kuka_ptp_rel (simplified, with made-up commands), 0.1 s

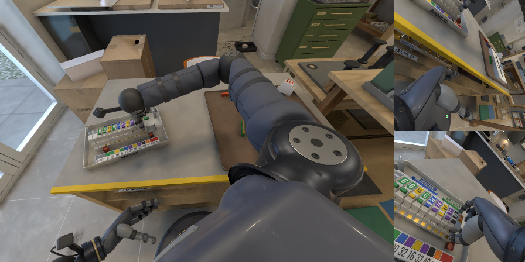R joints 84 38 -96 106 45 -83 94, 573 -156 70, 1 0 -100, 94 -34 1, 40, tips 15 10 124, 15 86 125, 7 43 71, -10 41 62, -22 40 56. L joints -20 19 -13 127 75 -76 35, 236 9 24, -60 -78 -18, -76 49 42, 96, tips 15 12 123, 21 -106 124, 4 -106 125, -13 -107 122, -28 -104 102. Torso joints 582. Base. Head -43 53. Camera 105 -51 546, 44 -41 -80, -68 -73 0

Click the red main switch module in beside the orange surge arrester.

R: PTP_REL {A1 1.06, A2 0.50, A3 0.90, A4 0.69, A5 1.29, A6 -0.99, A7 -0.80}
R: GRIP(39.3)
R: SET_index({index_x 0.0, index_y -1.6, index_z 0.0})
R: SET_middle({middle_x 0.0, middle_y 0.6, middle_z 1.1})
